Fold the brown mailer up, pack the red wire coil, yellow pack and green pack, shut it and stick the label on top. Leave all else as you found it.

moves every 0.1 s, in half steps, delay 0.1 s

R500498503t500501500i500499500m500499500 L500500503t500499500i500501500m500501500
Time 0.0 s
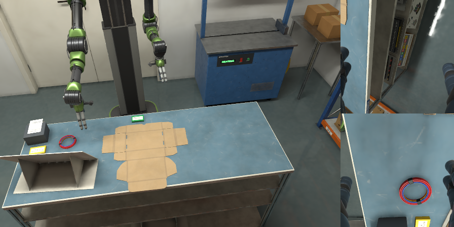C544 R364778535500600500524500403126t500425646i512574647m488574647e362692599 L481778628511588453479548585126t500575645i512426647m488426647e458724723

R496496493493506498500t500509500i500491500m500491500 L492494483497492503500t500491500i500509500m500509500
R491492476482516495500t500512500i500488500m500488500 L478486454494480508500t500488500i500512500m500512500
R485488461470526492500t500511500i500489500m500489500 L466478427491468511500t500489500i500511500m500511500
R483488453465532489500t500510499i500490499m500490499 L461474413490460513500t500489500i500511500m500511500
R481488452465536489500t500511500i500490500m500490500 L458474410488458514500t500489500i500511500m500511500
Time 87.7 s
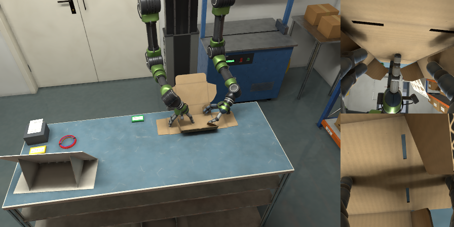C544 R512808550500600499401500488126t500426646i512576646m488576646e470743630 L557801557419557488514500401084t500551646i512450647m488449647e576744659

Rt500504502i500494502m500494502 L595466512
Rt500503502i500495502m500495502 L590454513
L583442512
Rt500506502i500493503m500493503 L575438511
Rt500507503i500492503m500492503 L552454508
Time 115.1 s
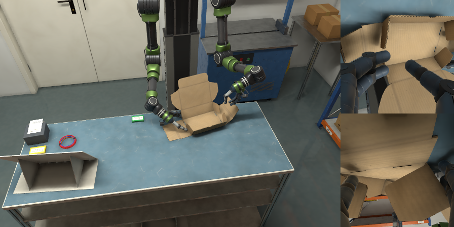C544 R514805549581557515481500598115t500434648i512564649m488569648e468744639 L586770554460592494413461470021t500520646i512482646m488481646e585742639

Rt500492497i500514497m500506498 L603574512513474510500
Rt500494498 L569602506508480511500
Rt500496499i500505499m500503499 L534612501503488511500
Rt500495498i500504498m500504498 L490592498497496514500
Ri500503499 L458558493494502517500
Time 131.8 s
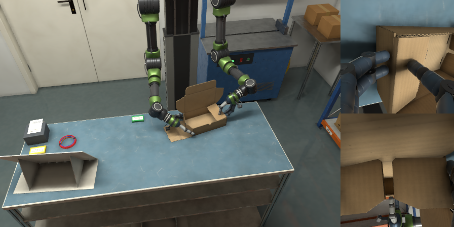C544 R522804543577557530465499594126t500411637i512572647m488574645e468742624 L578794555457589483417454468024t500522647i512481647m488481647e580743648

L492530500519500454500t500498499
L492532500518500455500
L494532500516500456500t500497499i500501499
L496534498515498464500t500497500
L497532500511498471500
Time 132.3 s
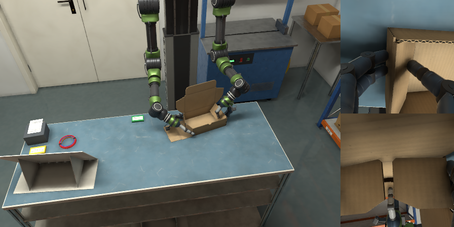C544 R522804543577557530465499594126t500411637i512572647m488574645e468742624 L577799554486599495408485464024t500522645i512480647m488480647e579743647

L499524501507498482500t500498499i500502499m500502499
Lt500495498i500505499m500505498
L501506501502500496500t500494498m500506498
Lt500493498i500506499
Lt500491497i500508498m500508498
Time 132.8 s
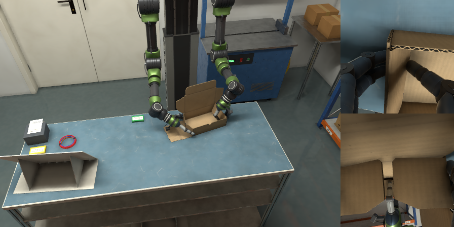C544 R522804543577557530465499594126t500410637i512572647m488574645e468742624 L576803554500600500407500463022t500520645i512481646m488481646e578743645

hold
Li500507498
Lt500487496i500511497m500511497
L500504503t500478490i500518493m500519493
Lt500473486i500523491m500523491
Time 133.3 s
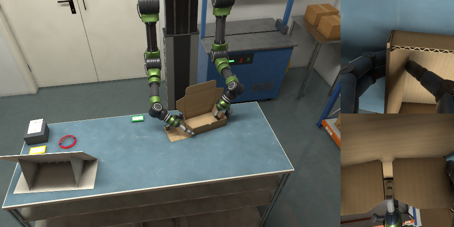C544 R522804543577557530465499594126t500410637i512572647m488574645e468742624 L576803554500600500407500463020t500519644i512482646m488482646e578743645

Lm500523490
Lt500474487i500522491
L499502501t500475487
hold
L499504501
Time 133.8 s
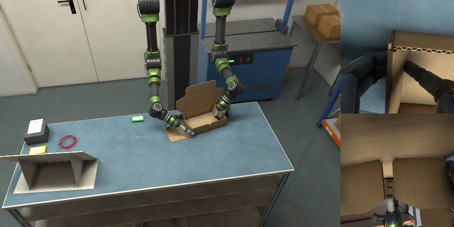C544 R522804543577557530465499594126t500410637i512572647m488574645e468742624 L577804554501600500407501463015t500516643i512484645m488484645e578743645

hold
hold
R497496500t500513507i500480505
R489492497t500505503i500492503m500498501
R461484485t500499500i500501500m500501500
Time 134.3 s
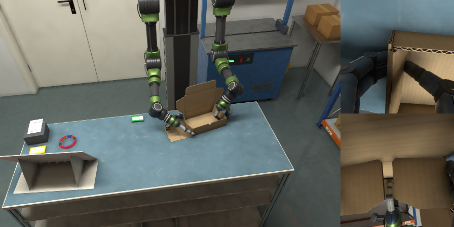C544 R522804543577557530465499594126t500410636i512572647m488574645e468742624 L577804554501600500407501463014t500516643i512484645m488484645e578743645

R431474472t500498499i500502500m500502500 L499502501
R416458459497498503500t500497497i500504499m500504500
R420446449497498506500t500496497i500511494m500509496 Li500518493m500518493
R439434436494498511500t500500499i500511493m500510494
R458434430494498514500t500503502m500508495
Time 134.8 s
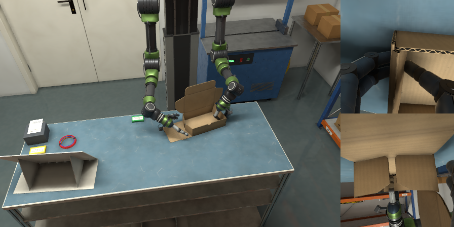C544 R510799537576558529464500593126t500407634i512576646m488578644e466742620 L576804554501600500407501463012t500516643i512486644m488487644e578743645

R477450444495498513500t500506504i500505497m500504497
R489470469t500506504
hold
R499496499
hold
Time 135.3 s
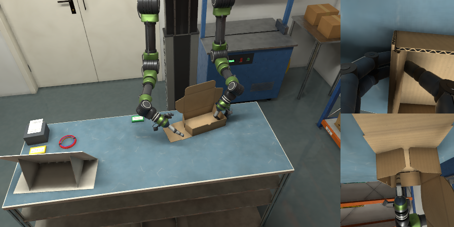C544 R504790527571564529463499593126t500413638i512585640m488585639e465740613 L576804554501600500407501463012t500516643i512487644m488487644e578743645

hold
R490496496 L489502500499506501500
R479494490500500497500 L479502498499510501500
R469490482500500494500 L469500497499516501500
R465490481502500493500 L468500495501516501500
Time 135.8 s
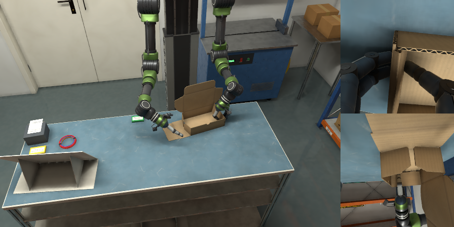C544 R502789526572563528463500593126t500414638i512585640m488585639e465740612 L575804554501600500406500466012t500516643i512487644m488487644e578743645

R464490479503500494500 L466500496501518501500
R465490481503500494500 L468500495501518501500
R465490481503500494500 L466500496499518501500
R465490481 L468500495499516501500
R465490481502500496500 L466500496499516501500
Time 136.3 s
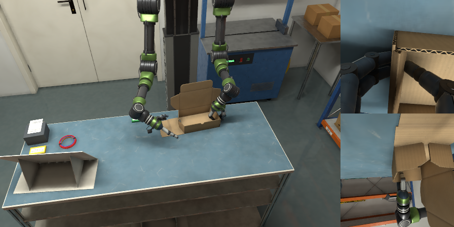C544 R495788522575560530464499593126t500414638i512585640m488585639e462738606 L568804552501600500402501478012t500516643i512487644m488487644e578743642

R466490482502500496500 L468500495499516501500
R475492488502500496500 L477500497
L487500498
L497500500501502501500
hold
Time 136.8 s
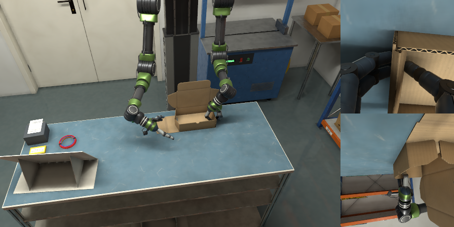C544 R490786519576557530464499593126t500414638i512585640m488585639e459735601 L563804551501600500401501486011t500516643i512487644m488487644e577743640

hold
hold
L500500503499500501500
R501498504497498500500t500503502i500495503m500497502
R508488517487492507500t500510507i500488507m500489507 Lt500474486i500516494m500517493
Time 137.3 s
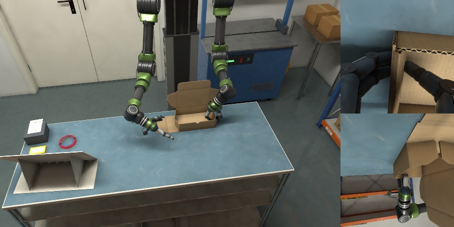C544 R490786519576557530463500593126t500414638i512585640m488585639e459735601 L563804551501600500401501487011t500516643i512487644m488487644e577742640

R515476533476488512500t500510507i500488507
R522466546467482518500t500511505i500488504m500489505
R522462551464482520500t500515502i500488502m500488503
R523460553461480520500t500513500i500488500m500489501
R522460551463480522500t500511500i500489500m500487501
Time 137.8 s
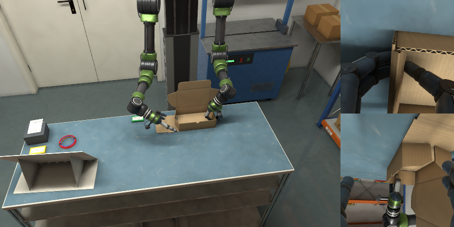C544 R493781525567570525454512588120t500431646i512567647m488570647e462739610 L563804551500600500401500487011t500516643i512487644m488487644e577743640

R524462551464476520500t500511500i500489500m500489500
R527464552466474519500t500512500i500489500m500489500
R530468552468470519500t500511500i500489500m500490500
R531470550471468519500t500511500i500489500m500489500
R533472549474466519500t500511500i500489500m500489500
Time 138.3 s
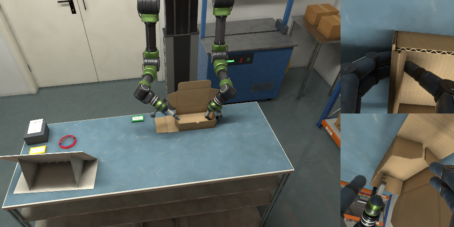C544 R497775535552584516437524574087t500448646i512551647m488553647e466742624 L563804551500600500401500487011t500516643i512487644m488487644e577743640

R534476547476464518500t500511500i500489500m500489500
R537480545480462519500t500511500i500488500m500489500
R539484543484458518500t500512500i500488500m500489500
R540484539487458518500t500512500i500488500m500488500
R540486539488458517500t500512500i500488500m500488500
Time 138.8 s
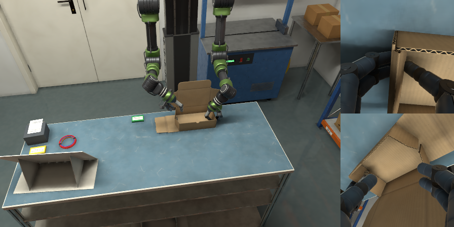C544 R504771544536592514417524550054t500464646i512534647m488537647e468743629 L563804551500600500401500487011t500516643i512487644m488487644e577743640

R542486538490458518500t500513500i500487500m500487500
R542488538491456520500t500513500i500487500m500487500
R543490536493456518500t500512500i500488500m500487500
R543492536493456518500t500506500i500494500m500494500
R543492536494456517500t500504499i500496499m500493499
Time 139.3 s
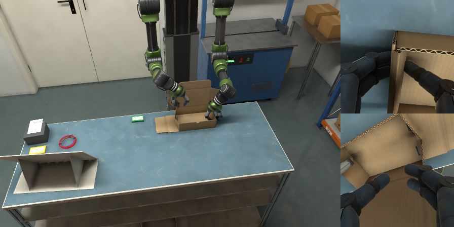C544 R513769552518597516403515521018t500482646i512517647m488519647e470743628 L563804551500600500401500487011t500516643i512487644m488487644e577743640

R542492538493456518500t500504499i500497499m500497499
R542490538494456520500t500501500i500498500m500496500
R539490540494458517500i500499500m500498500
R526482559495470513500
R505478581
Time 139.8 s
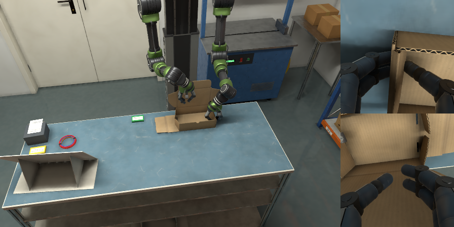C544 R521767559501599514400502491012t500485646i512514647m488514647e473742625 L563804551500600500401500487011t500516643i512487644m488487644e577743640

R491480600
R485488609
R484506610
R484522607 L500500500
R485540603 Li500512495
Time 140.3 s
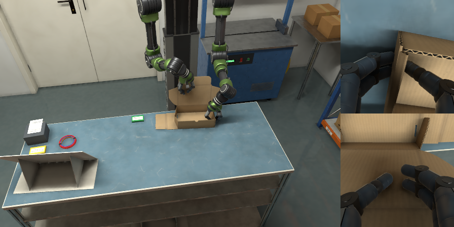C544 R519765579498599513401500486011t500485646i512514647m488513646e468744638 L563804552500600500401500487010t500516643i512490643m488487644e577743640

R487554596503500500500
R487566585m500503501
R487578573
R490586559
R493592545m500504501
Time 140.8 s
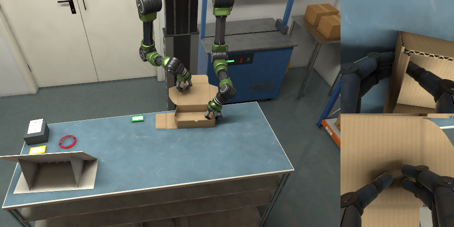C544 R517777596498599514401500486011t500485646i512514647m488512646e457742656 L563804552500600500401500487010t500516643i512490643m488488644e577742640

R497594531
R498594518m500503501
R498590507m500500501
R500572497m500499500
R502512496
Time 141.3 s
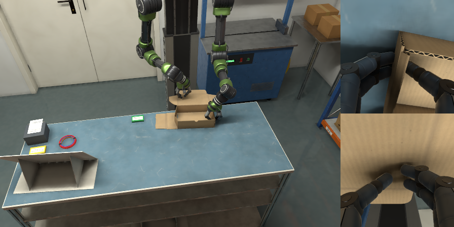C544 R516795601498599514401500486012t500485646i512513646m488516647e452740662 L563804552500600500401500487010t500515643i512490643m488488644e577742640

R502446493
R503396486i500502501
R505380473499500499500i500501501
R521390455497504491500
R539410443495510483500
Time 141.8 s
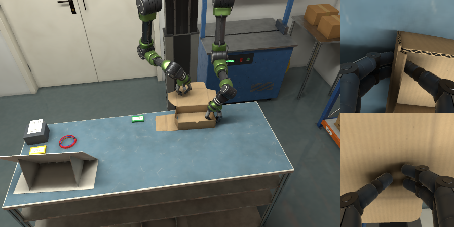C544 R517783598499599513401501486013t500485646i512515647m488515647e454740661 L563804551500600500401500487009t500515643i512489643m488488644e577742640

R558440436492514472500
R569464439489518466500
R573482444490520460500
R576494449488520459500
R577500451488520459500
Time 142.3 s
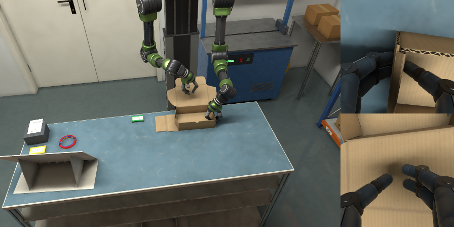C544 R529773585520598507402520496013t500485646i512515647m488515647e459742654 L563804551500600500401500487009t500515643i512489643m488488644e577743640

R579504452487520457500
R579508452487522457500
R582512455487522457500
R589522457487520460500
R596534461487520463500
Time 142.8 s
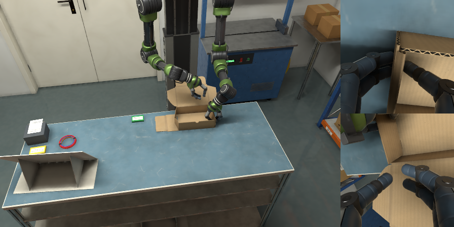C544 R546774575547588494412547507013t500485646i512515647m488515647e460742652 L563804551500600500401500487009t500515643i512489643m488488644e577743640

R597554474489514471500
R592568489493510481500
R565556499
R535534505 Lt500475485i500512496m500516494
hold
